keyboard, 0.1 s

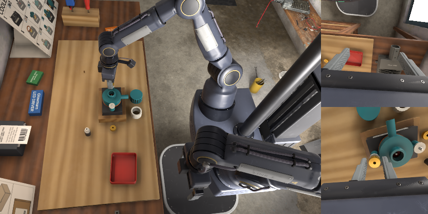R -103 884 659, 0 100 0, -5 0 -100, 34. L 170 714 216, 0 100 0, 12 0 -99, 110. Base. Camera 1013, 11 84 53, 99 -12 0

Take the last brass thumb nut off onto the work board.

R> f1 e12
